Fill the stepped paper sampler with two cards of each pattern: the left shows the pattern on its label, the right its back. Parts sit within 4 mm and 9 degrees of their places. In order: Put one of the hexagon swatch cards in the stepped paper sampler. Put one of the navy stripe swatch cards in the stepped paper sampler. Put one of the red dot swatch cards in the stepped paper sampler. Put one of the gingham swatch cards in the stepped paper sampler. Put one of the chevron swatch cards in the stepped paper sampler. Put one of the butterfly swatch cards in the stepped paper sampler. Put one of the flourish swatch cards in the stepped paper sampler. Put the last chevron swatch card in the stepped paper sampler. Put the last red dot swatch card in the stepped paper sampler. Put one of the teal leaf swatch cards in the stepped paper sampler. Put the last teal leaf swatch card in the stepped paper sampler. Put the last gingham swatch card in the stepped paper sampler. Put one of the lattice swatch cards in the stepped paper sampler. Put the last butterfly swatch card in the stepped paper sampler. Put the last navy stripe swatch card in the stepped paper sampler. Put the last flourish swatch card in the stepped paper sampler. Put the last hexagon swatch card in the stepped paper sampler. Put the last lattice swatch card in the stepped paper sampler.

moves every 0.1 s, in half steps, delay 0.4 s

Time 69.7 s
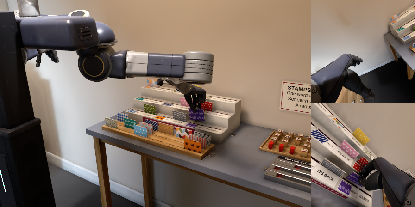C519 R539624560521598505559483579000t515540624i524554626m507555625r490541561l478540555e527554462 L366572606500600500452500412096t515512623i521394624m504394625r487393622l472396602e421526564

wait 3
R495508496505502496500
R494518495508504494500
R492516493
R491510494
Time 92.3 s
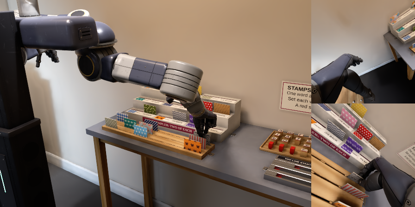C519 R541636524503600505560494580000t515538624i523553625m506552625r490540565l479539559e513555430 L366571606500600500452500412096t515512623i521394624m504394625r487393622l472396602e421525564

R453464589501500494500
R453466591501500494500
R452470590501502494500e539516601
R450472591501500494500e533510610
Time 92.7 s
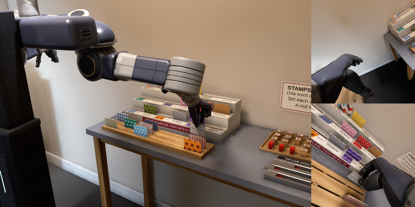C519 R536627534506600505560492580000t515538624i524554625m506552625r490540562l479540556e516552433 L366572606500600500452500412096t515512623i521394624m504394625r487393622l472396602e421525564

R451472593501500494500e525506616
R451474593501500494500e516504617
R451476593501500494500e506504620
R450478594501500494500e497500618
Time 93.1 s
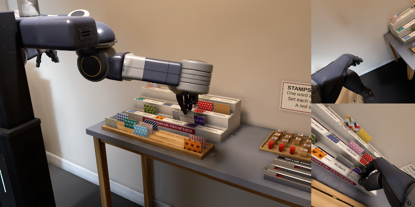C519 R526620554510599505560489579000t515538624i523553626m506552625r490541561l479540555e524558451 L366571606500600500452500412096t515512623i521394624m504394625r487393622l472396602e421525564

R448478592501502494500e487496618
R450480591e478496613
R451482593501500494500e469496610
R451486593501500494500t501504499i499497499e461494605
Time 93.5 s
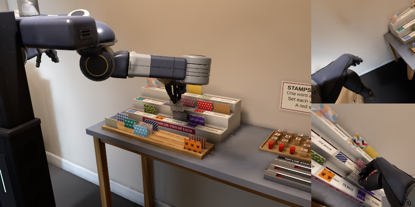C519 R516615574514599506560487579000t515538624i523553626m506552625r490541561l479540555e528558476 L366572606500600500452500412096t515512623i521394624m504394625r487393622l472396602e421525564

R451488593501500494500e455494597
R456494582501500494500e452498584
R462500567501500494500e455502567
R474508546501500494500
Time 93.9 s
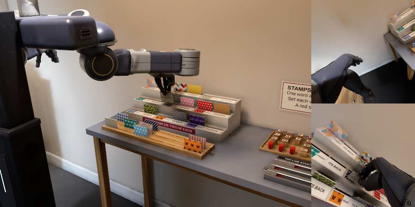C519 R506611595518598505560485579000t515538624i523553626m506552625r490541561l479540555e524557501 L366572606500600500452500412096t515512623i521394624m504394625r487393622l472396602e421525564

R486512528502500496500
R494510512
hold
Ri500498499m500498500
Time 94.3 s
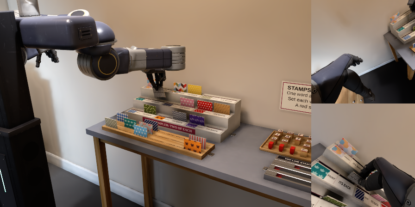C519 R497611612521598505560483579000t515538625i523553625m506551625r490541561l479540555e513557520 L366572606500600500452500412096t515512623i521394624m504394625r487393622l472396602e421525564

hold
hold
hold
hold
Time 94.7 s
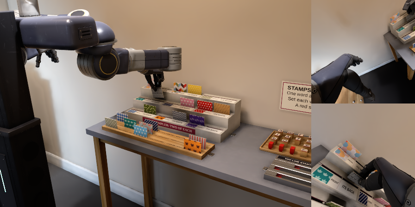C519 R496613615523597506559482578000t515538625i523553625m506551625r490541561l479540555e510558524 L366572606500600500452500412096t515512623i521394624m504394625r487393622l472396602e421525564

R500498497
hold
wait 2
R499502498496490498500
R499506498492482496500
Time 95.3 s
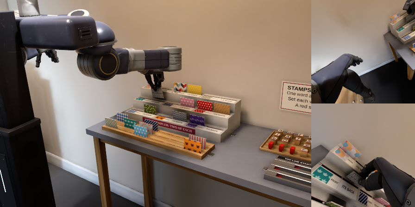C519 R496613615523597506559482578000t516538625i523553625m506552626r490541561l479540555e510558523 L366572606500600500452500412096t515512623i521394624m504394625r487393622l472396602e421525564

R499510498495488496500
R498512497
R495512494
R494510492
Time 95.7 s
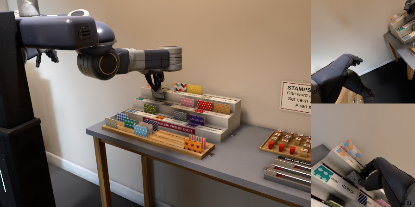C519 R496613615523597505555483582000t516538625i523553625m506552626r490541561l479540555e510558523 L366572606500600500452500412096t515512623i521394624m504394625r487393622l472396602e421525564

R495508496502500503500
R496506501504500505500
R500506500506498508500
R506508498508498511500e513508481
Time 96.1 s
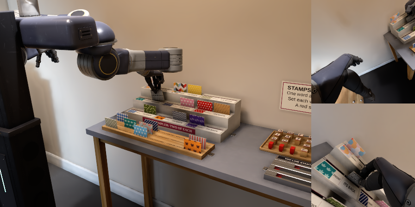C519 R496616614524597504552483584000t516538625i523553625m506552626r490541561l479540555e511559523 L366572606500600500452500412096t515512623i521394624m504394625r487393622l472396602e421525564

R508508494509498513500e517508475
R509508491508500511500
R505506494505500506500
hold
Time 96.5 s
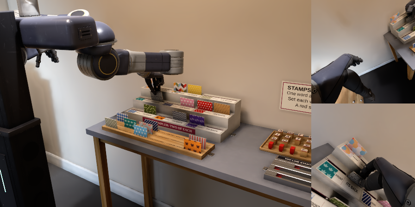C519 R495617614521598507552483584000t516538625i523553625m506552626r490541561l479540555e512561521 L366572606500600500452500412096t515512623i521394624m504394625r487393622l472396602e421525564

hold
Rt500503499
R498500497t500501500i500499500m500499500
R496498495t500499500i500501500m500501500
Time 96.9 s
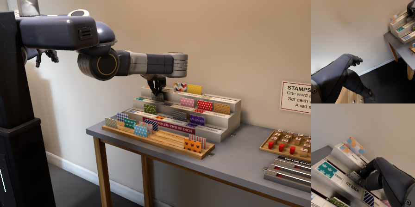C519 R496619614513598512553483583000t516538625i523553625m506552626r490541561l479540555e514563517 L366572606500600500452500412096t515512623i521394624m504394625r487393622l472396602e421525564

R496494495t500498500i500502500m500502500
R495476494t500496500i500503500m500503500
R491460487t500495500i500504500m500504500
R473466463500502503500i500506500m500509499r500500502l500500502e509484491
R455484439496504505500t500498500i500504500m500506499r500499503l500499503e511492485
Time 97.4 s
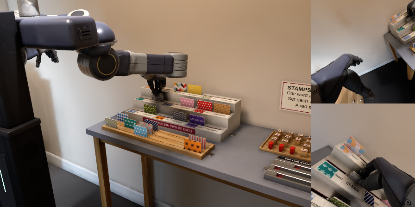C519 R496619614513598512553483583001t516538625i524554626m507552627r490541561l479540555e515563516 L366572606500600500452500412096t515512623i521394624m504394625r487393622l472396602e421525564

R445504424496504505500r500500504e508506484
R438516419496504505500r500500502l500499503e505514486
R438522419496504505500r500500502e503520488
R438528419495502504500e500524490
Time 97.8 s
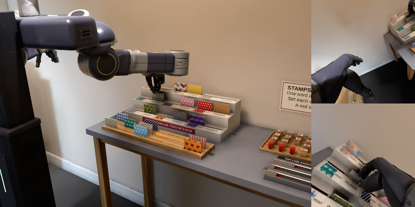C519 R493613610512599512554483583010t515533625i524559625m507558626r490541561l479540555e516560515 L366572606500600500452500412096t515512623i521394624m504394625r487393622l472396602e421525564

R439532420495502504500e495532494
R441536422496504505500e493532498
R448540432496504505500m500499500e490532500
R456540443495502504500e490532500
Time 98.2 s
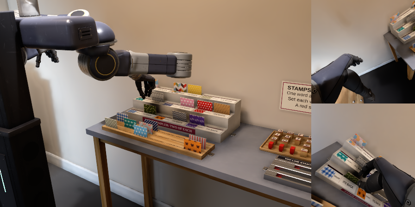C519 R481616593509599509557487581014t515532625i524561625m507562626r490540565l478539559e518562511 L366572606500600500452500412096t515512623i521394624m504394625r487393622l472396602e421525564

R469538461497502502500e491526501
R482534476
R492520489498500501500
hold
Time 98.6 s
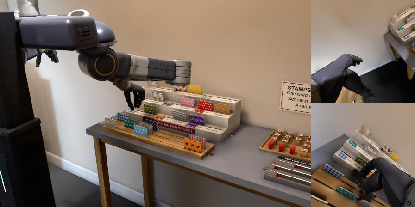C519 R468624576506600507559491580014t515532625i524561625m507561626r490540566l478539560e517569510 L366572606500600500452500412096t515512623i521394624m504394625r487393622l472396602e421525564

hold
hold
R500514500
R500526500
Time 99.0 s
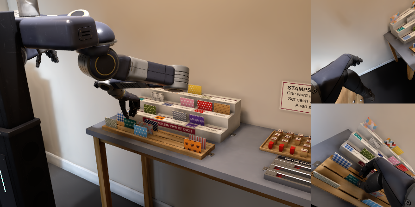C519 R464631570504600505560493580014t515532625i524561625m507561626r490540566l478539560e515574510 L366572606500600500452500412096t515512623i521394624m504394625r487393622l472396602e421525564

R499526498
R499520498
hold
R500502497
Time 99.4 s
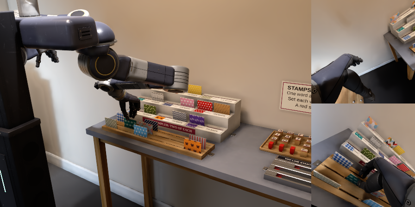C519 R464633570504600505560494580014t515532625i524561625m507561626r490540566l478539560e515574510 L366572606500600500452500412096t515512623i521394624m504394625r487393622l472396602e421525564

hold
Rt500506500i500495500m500494500
hold
Rt500506500i500494500m500494500
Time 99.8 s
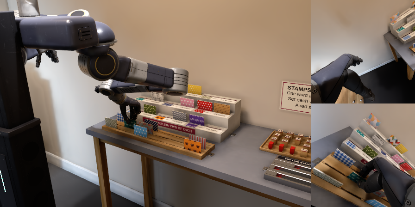C519 R464637570504600505560494580014t515532625i524561625m507561626r490540566l478539560e514577509 L366572606500600500452500412096t515512623i521394624m504394625r487393622l472396602e421525564

Rt500505500i500494500m500494500
R499488498t499505500i500494500
R499468498t500503498i500499499m499498498e504484505
R498444501t500505498i499499499m499498498r500501498l501500498e507472510
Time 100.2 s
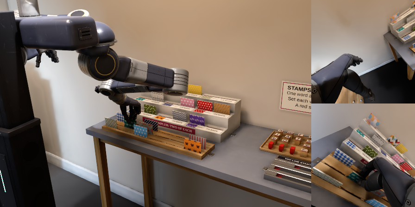C519 R464637570504600505560494580004t516537625i524556626m507555626r490540566l478539560e514577509 L366572606500600500452500412096t515512623i521394624m504394625r487393622l472396602e421525564

R499420506r500500497e505466514
R503408515500502497500l501500497e504460519
R507406530499502496500i500498499r500500497e498452528
R511412546499500496500e494450532
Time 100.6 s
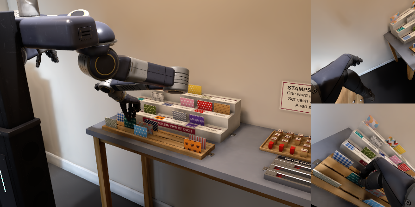C519 R464632570504600505560494580000t515538625i524553626m506553626r490540566l478539560e515575509 L366572606500600500452500412096t515512623i521394624m504394625r487393622l472396602e421525564

R514422559501500494500l500501499
R517432571500500493500
R521444579500500493500
R521456586501500492500e475462538
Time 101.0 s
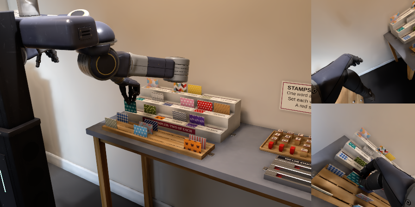C519 R465615574506600505560493579000t515539625i524554626m506553626r490540562l479539557e515566514 L366571606500600500452500412096t515512623i521394624m504394625r487393622l472396602e421525564

R522468591501502492500e473470537
R524480594502502493500e465480540
R525496596504500492500e462488540
R524514591503500490500
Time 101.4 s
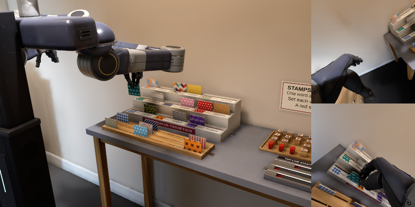C519 R470599592511599504560490580000t515539625i524554625m506553626r490540561l479540556e512558521 L366572606500600500452500412096t515512623i521394624m504394625r487393622l472396602e421525564

R522534585501502492500
R518552569501500492500
R513562545502500493500
R508560524e478524511
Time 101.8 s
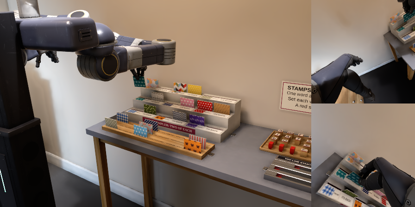C519 R475596613517598505560486579000t515539625i524554625m506553626r490540561l479540556e505552530 L366572606500600500452500412096t515512623i521394624m504394625r487393622l472396602e421526564

R504548509503500498500
R500530500
hold
R500500497
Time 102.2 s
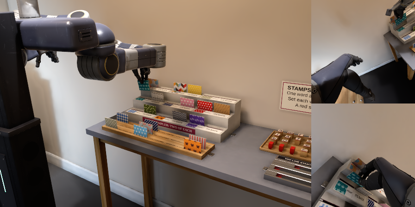C519 R479607627521598504560483579000t515539625i524554625m506553626r490540561l479540556e496557537 L366572606500600500452500412096t515512623i521394624m504394625r487393622l472396602e421526564

hold
hold
hold
R499510496499496498500
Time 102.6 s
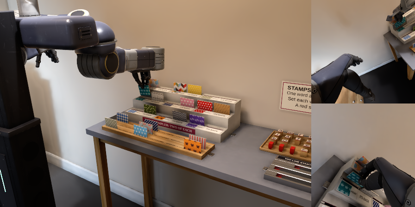C519 R479612628522597506559482578000t515539625i524554625m506553626r490540561l479540556e494559537 L366572606500600500452500412096t515512623i521394624m504394625r487393622l472396602e421525564

R498520494497492500500
R497520492497494500500
R496512491
R494508495501498502500
R496506501504500505500
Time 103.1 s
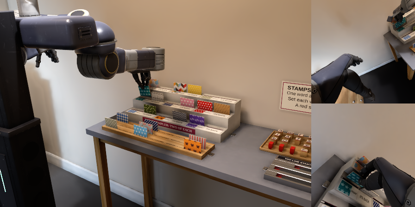C519 R479614627523597505558482580000t515539625i524554625m506553626r490540561l479540556e495560537 L366572606500600500452500412096t515512623i521394624m504394625r487393622l472396602e421525564

R501506502507500510500
R508508497508498511500
R511510495509498513500
R510508493508500511500
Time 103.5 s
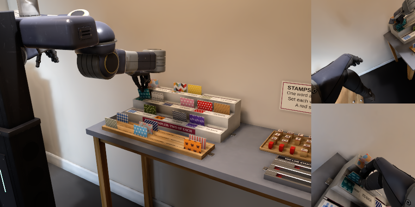C519 R478617627522597506556483581000t515539625i524554625m506553626r490540561l479540556e495562536 L366572606500600500452500412096t515512623i521394624m504394625r487393622l472396602e421525564

R505504494505500506500
hold
hold
Rt500502499i500499499m500499499
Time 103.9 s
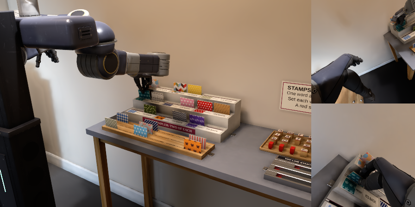C519 R479619627513598512557483580000t515539625i524554625m506553626r490540561l479540556e499565533 L366572606500600500452500412096t515512623i521394624m504394625r487393622l472396602e421525564

R499498496t501500500i500499500m500499500
R498498494t500498500i500502500m500502500
R498494494t500497500i500503500m500503500
R496478495t500496500i500504500m500504500e502484503
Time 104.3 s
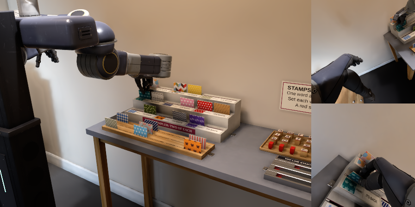C519 R480620626511599513557483580000t515539625i524554625m506553626r490540561l479540556e501566531 L366572606500600500452500412096t515512623i521394624m504394625r487393622l472396602e421525564

R493460490t500495500i500506500m500506500r500500501l500500501e505476504
R479462471498502501500i500504500r500500502l500500502e509484496
R463478450495502504500m500503499e510494493
R450496435496502505500r500500502l500500502e510502490
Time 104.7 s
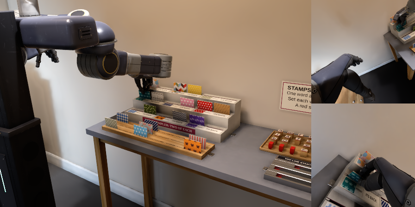C519 R479619626511599513557483580005t515537625i524556625m506556626r490540561l479540556e501566531 L366572606500600500452500412096t515512623i521394624m504394625r487393622l472396602e421525564

R445508428496500505500r500500502e509512489
R446518426495500504500e502516493
R444526427495502504500r500500502l500499501e498518497
R445534428495502504500
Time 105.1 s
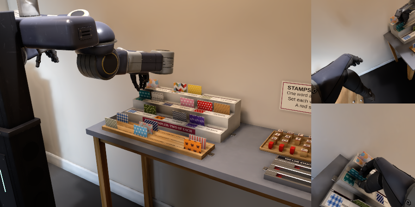C519 R474613618510599511558485580014t515533624i524561625m506561625r490540563l479540557e503562530 L366572606500600500452500412096t515512623i521394624m504394625r487393622l472396602e421525564

R449540433495500504500
R458544446495500504500
R469546458
R480544473497500502500e493520498
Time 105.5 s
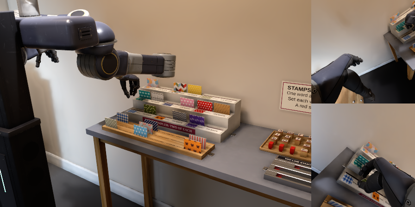C519 R462617602507599509559489580014t515532624i524561625m506561625r490540565l478539559e504565528 L366572606500600500452500412096t515512623i521394624m504394625r487393622l472396602e421525564

R489536485
R496520495
hold
hold
